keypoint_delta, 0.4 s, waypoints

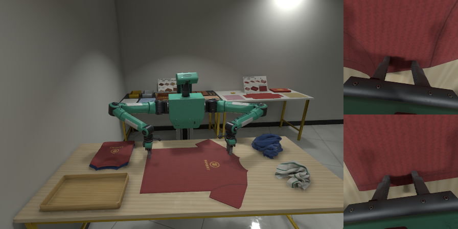R -196 782 1225, 0 100 0, 2 0 -100, 49. L 422 782 1236, 0 100 -1, -3 1 100, 49. Base. Camera 797, -1 35 94, 100 3 0

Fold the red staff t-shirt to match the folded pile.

R500501500500499500500500500 L500504500499499500499499500
